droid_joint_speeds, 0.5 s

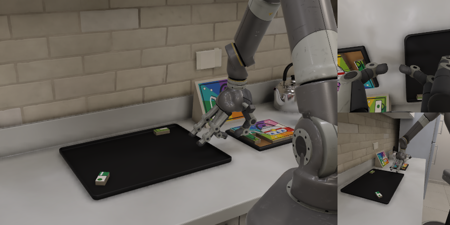R joints 44 26 0 110 -8 45 -113, 451 -363 56, 9 -4 -100, 57 82 2, 26, tips 0 -26 158, 30 122 159, 0 23 161, -30 124 157. Torso joints 771. Base. Camera -93 733 562, 55 -76 -33, -81 -58 -1

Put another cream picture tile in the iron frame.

[-0.70, -0.03, -0.11, 0.05, -0.06, 0.03, 0.94, 0.83, 0.000, 0.000, 0.000, 0.000, 0.000, 0.000, 0.000, 0.000, 0.000, 0.000, 0.000, 0.000, 0.001, 0.000, 0.000, 0.000]
